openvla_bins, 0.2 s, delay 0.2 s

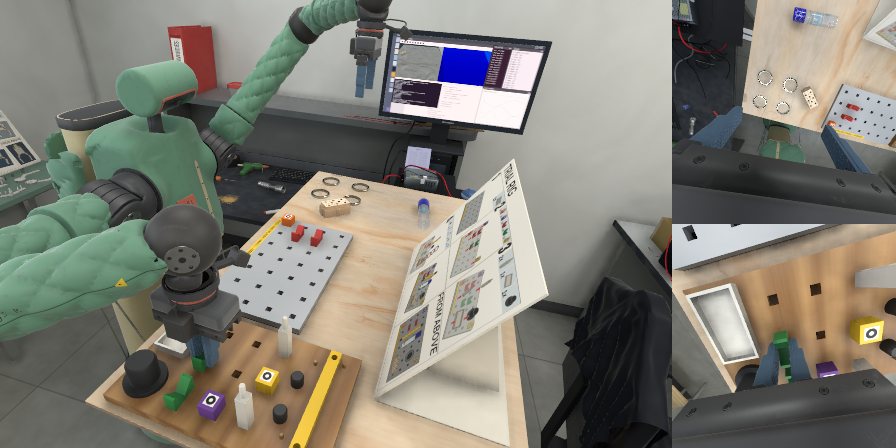R -198 197 546, -7 85 52, 94 22 -24, 15. L 75 -353 938, -7 85 52, -27 49 -83, 110. Base. Camera 1581, 6 -85 -52

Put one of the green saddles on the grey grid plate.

137 106 150 128 128 128 16 128 128 128 128 128 128 255 128 128 128
